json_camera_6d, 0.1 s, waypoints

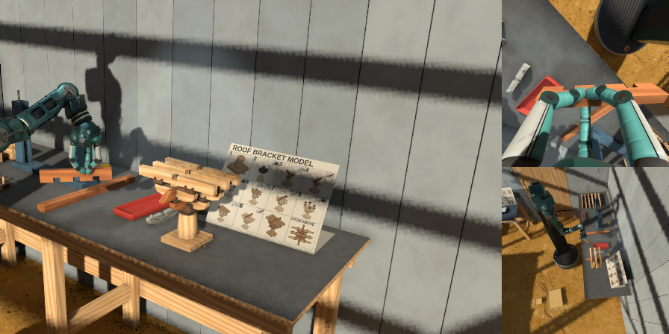R -530 9 1545, -10 94 32, -95 -19 25, 13, tips 0 -8 151, 8 5 149, -23 13 153. Base. Camera 696, 7 -96 -29
{"arm": {"position": [-0.530, 0.009, 1.545], "rotation": [-0.295, 0.274, -0.915, -0.950, -0.187, 0.250], "gripper": 0.013, "thumb": [0.000, -0.008, 0.151], "index": [0.008, 0.005, 0.149], "middle": [-0.023, 0.013, 0.153]}, "base": [0.000, 0.000, 0.000]}

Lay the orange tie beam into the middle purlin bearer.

{"arm": {"position": [-0.536, -0.013, 1.535], "rotation": [-0.125, 0.299, -0.946, -0.985, -0.148, 0.084], "gripper": 0.000, "thumb": [-0.002, -0.001, 0.148], "index": [0.002, 0.009, 0.147], "middle": [-0.003, -0.001, 0.142]}, "base": [0.000, 0.000, 0.000]}
